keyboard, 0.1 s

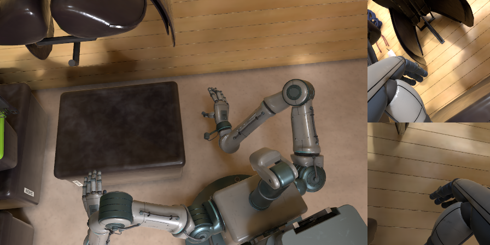R 63 1207 682, -50 50 71, 26 -69 67, 93, tips 15 -10 122, 21 104 119, 4 105 123, -13 106 120, -28 101 99. L -364 1196 318, -9 47 88, 5 88 -46, 93, tips 15 9 122, 21 -104 119, 4 -105 123, -13 -106 119, -28 -102 98. Camera 1530, -3 90 43, 100 3 0

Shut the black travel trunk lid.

L> d1 r6 s6
